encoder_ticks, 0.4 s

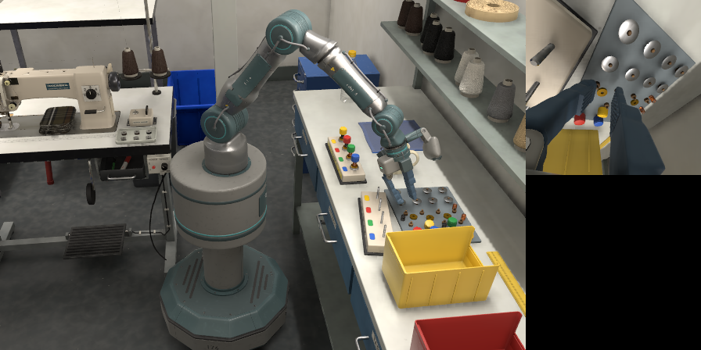R joints 21 28 101 1 27 45, 633 -225 63, 38 -14 -92, 86 42 29, 28. Torso joints 14. Camera 357 -1580 1025, -10 82 -56, 99 12 0
2282,2369,3198,2056,2355,2562,28,14

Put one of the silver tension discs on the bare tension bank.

2292,2418,3091,2171,2574,2225,34,14
